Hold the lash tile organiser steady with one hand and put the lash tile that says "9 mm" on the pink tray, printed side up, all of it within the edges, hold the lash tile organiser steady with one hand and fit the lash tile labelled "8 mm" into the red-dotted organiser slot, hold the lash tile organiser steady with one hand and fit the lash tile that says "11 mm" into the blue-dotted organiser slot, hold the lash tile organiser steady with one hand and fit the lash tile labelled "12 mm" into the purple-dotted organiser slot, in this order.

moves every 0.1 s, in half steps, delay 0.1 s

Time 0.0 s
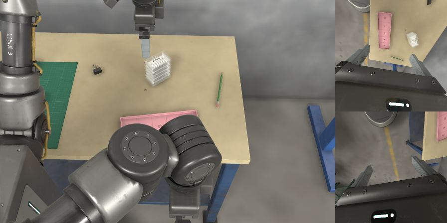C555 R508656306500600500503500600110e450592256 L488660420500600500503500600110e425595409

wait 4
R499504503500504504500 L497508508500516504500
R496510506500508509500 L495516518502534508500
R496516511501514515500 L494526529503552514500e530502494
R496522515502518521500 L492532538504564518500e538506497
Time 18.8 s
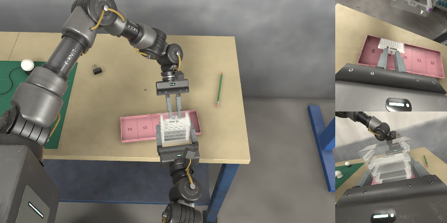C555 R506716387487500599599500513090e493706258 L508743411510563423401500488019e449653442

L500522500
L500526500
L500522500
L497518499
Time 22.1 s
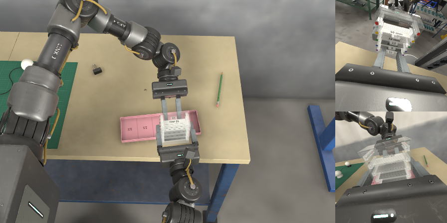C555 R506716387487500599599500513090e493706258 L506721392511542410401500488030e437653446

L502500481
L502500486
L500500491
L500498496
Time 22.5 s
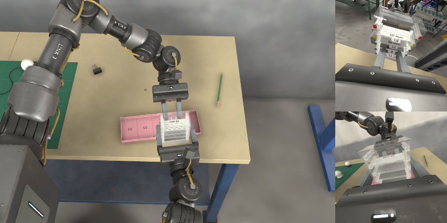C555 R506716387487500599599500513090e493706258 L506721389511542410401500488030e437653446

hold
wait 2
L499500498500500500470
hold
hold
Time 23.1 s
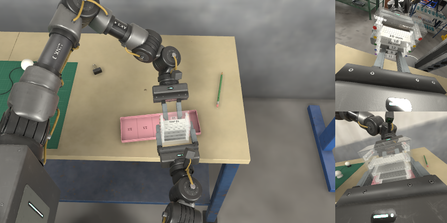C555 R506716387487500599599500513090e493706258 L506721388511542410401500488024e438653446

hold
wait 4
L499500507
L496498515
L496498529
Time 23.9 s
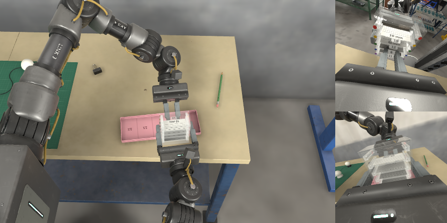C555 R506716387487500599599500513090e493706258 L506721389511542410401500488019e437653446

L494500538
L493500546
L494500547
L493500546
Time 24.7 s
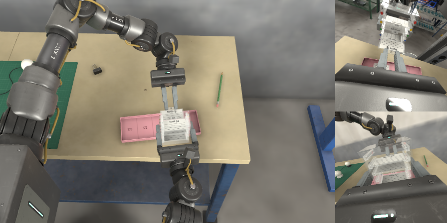C555 R506716387487500599599500513090e493706258 L504721404511542410401500488019e435654446

L499440498
L499432489
L500440482
L502462481
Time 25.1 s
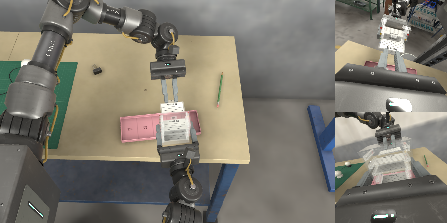C555 R506716387487500599599500513090e493706258 L504710404511542410401500488019e431649446

L502482481500500500500
L501494484
L502498486
L501498488
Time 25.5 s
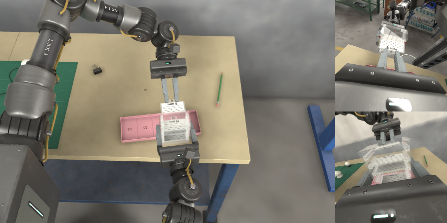C555 R506716387487500599599500513090e493706258 L505706401511542410401500488019e430647446

L502500490
L500500491
L500500491
hold
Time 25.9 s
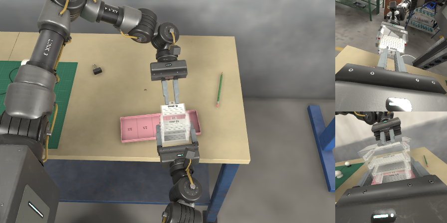C555 R506716387487500599599500513090e493706258 L505706399511542410401500488019e430647446

hold
hold
L501500488
L502500477
L504498467
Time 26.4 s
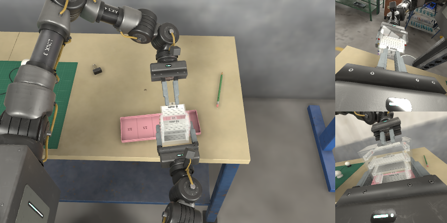C555 R506716387487500599599500513090e493706258 L505706398511542410401500488019e430647446

L504498462
L504498462
L503500470
L503500479
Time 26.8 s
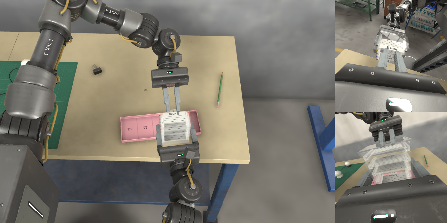C555 R506716387487500599599500513090e493706258 L506706391511542410401500488019e431646445

L502500486
hold
hold
hold
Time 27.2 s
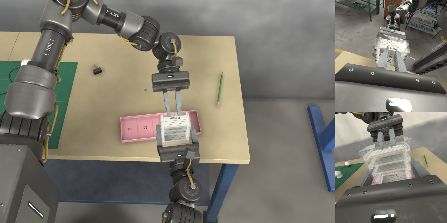C555 R506716387487500599599500513090e493706258 L506706388511542410401500488019e432646445

L499498498500500500511
hold
hold
hold
hold
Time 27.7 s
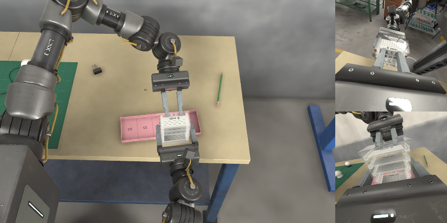C555 R506716387487500599599500513090e493706258 L506706388511542410401500488030e432646445

hold
L498500510
L497502521
L495508527
L495516522
L498526514
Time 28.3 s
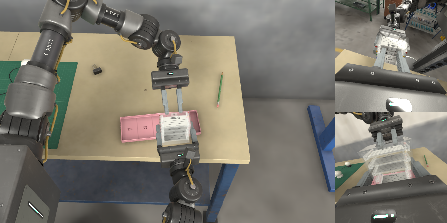C555 R506716387487500599599500513090e493706258 L506707391511542410401500488030e431647445

L499536507
L499540503
L501542502
L500540500
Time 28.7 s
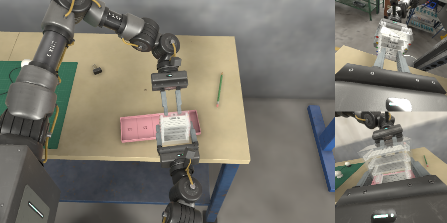C555 R506716387487500599599500513090e493706258 L506713393511542410401500488030e433649446

L499540498
L500540496
L501538493
L501528488
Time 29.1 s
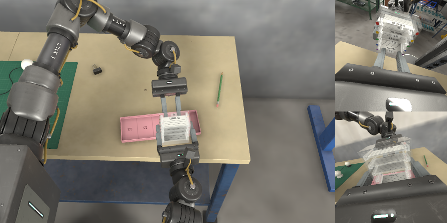C555 R506716387487500599599500513090e493706258 L506721393511542410401500488030e436653446

L501518484
L501506479
L502500477
L502498481
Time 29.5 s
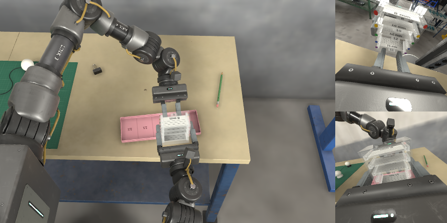C555 R506716387487500599599500513090e493706258 L506726390511542410401500488030e439655446

L501500488
hold
hold
hold
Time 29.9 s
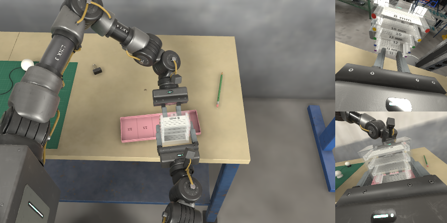C555 R506716387487500599599500513090e493706258 L506726388511542410401500488030e440655445

L499498498500500500470
hold
hold
hold
hold
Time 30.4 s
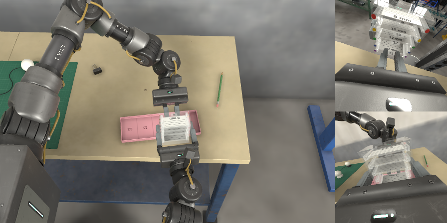C555 R506716387487500599599500513090e493706258 L506726388511542410401500488019e439655445

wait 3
L499500507
L499500516
L496498529
L494498538
L493498546
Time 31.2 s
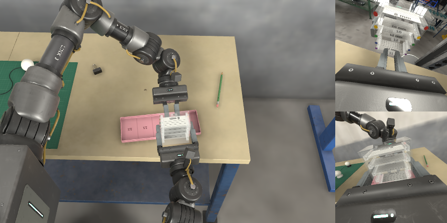C555 R506716387487500599599500513090e493706258 L506726391511542410401500488019e439655446

L494500547
L493500546
L495500540
L494494529
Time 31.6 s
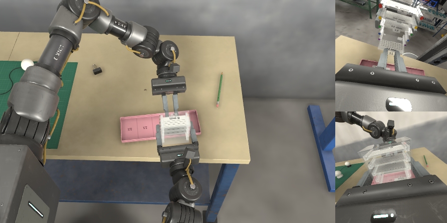C555 R506716387487500599599500513090e493706258 L505725400511542410401500488019e437655446

L495488518
L498478501
L501472488
L503476479
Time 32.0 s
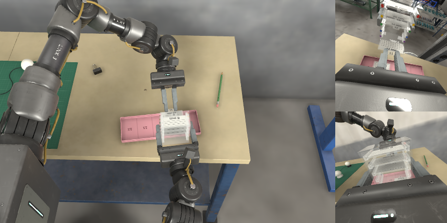C555 R506716387487500599599500513090e493706258 L504723404511542410401500488019e436655446

L503488479
L502496481
L500498487
L501498488
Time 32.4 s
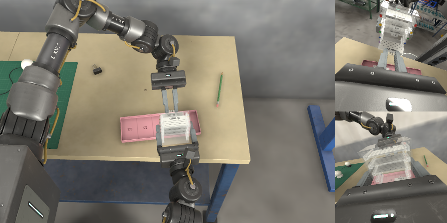C555 R506716387487500599599500513090e493706258 L505720401511542410401500488019e435653446

L500500491
L502500490
L500500491
hold
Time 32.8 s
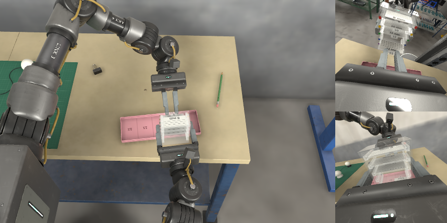C555 R506716387487500599599500513090e493706258 L505721399511542410401500488019e435653446

hold
hold
L501498488
L502498477
L505498464
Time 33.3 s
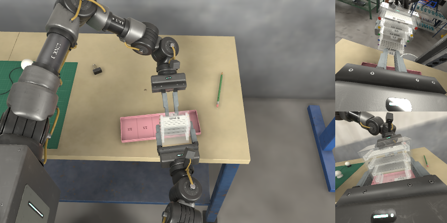C555 R506716387487500599599500513090e493706258 L505720398511542410401500488019e435653446

L506500462
L504500462e506504499
L503500470e500502500
L501498479e500502500
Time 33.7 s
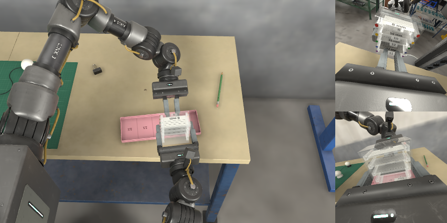C555 R506716387487500599599500513090e493706258 L506721391511542410401500488019e437652446

L501498488e502500499
L501498493e500500500
L500500496
hold
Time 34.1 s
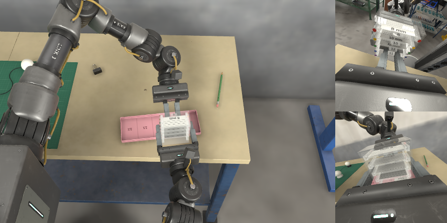C555 R506716387487500599599500513090e493706258 L506720388511542410401500488019e437653446

hold
hold
L499498498500500500511
hold
hold
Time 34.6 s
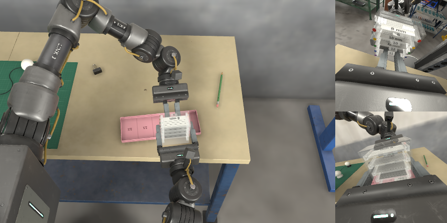C555 R506716387487500599599500513090e493706258 L506720388511542410401500488019e437653446

hold
hold
L500500500
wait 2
L498500510
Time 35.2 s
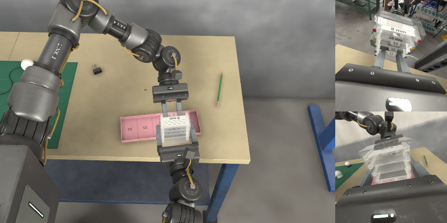C555 R506716387487500599599500513090e493706258 L506720388511542410401500488030e437653446

L497500521
L495498527
L494494525
L497488517
